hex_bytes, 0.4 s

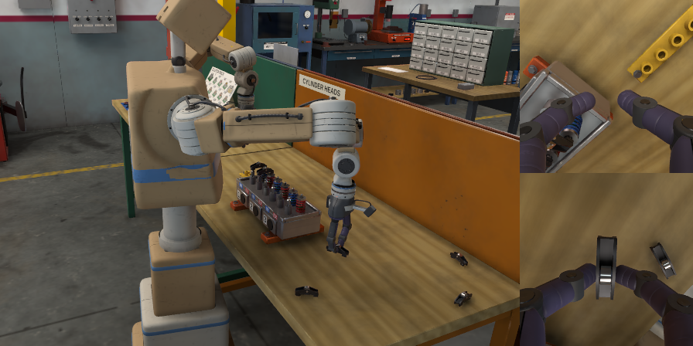R 220 635 1098, 0 100 0, -59 0 -81, 11, tips 0 -14 145, 0 13 145. L -40 549 1686, 0 100 0, 33 0 94, 18, tips 0 18 146, 0 -17 146. Base. Camera 750, 1 37 93, 100 -3 0

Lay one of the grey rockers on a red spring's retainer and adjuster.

47657D6897EE8033A2FFF800800800800800800802804802800800800DAA800800800800800800800800800
